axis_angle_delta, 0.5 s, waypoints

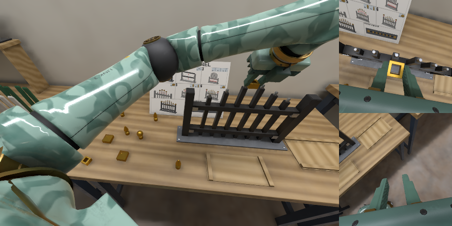R 408 -463 394, 50 0 -86, 0 -100 0, 28. L 627 45 334, 43 24 -87, 50 -87 0, 28. Base. Head 35 44. Camera 179 47 551, 59 42 -69, 58 -82 0

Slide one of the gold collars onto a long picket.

right position: 0.0 0.0 0.0
left position: 2.8 1.7 -1.6; rotation: -0.27 0.41 0.87 0.1; gripper: 1.8
base: 0.0 0.0 0.0
